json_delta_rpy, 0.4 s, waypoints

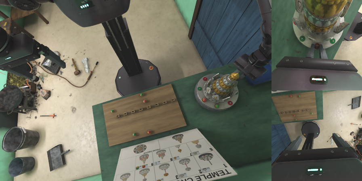R 364 -199 456, 0 0 -100, 0 -100 0, 110. L 466 518 72, 12 -32 -94, -94 -35 0, 16. Base. Camera 640 101 778, -35 -10 -93, 23 95 -19

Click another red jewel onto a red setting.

{"right": {"position": {"x": -0.5, "y": -0.3, "z": 0.1}}, "left": {"position": {"x": -0.3, "y": -2.2, "z": 0.8}, "grip": 0.00}, "base": {"forward": 0.1, "left": 0.0, "turn_left": 0.0}}
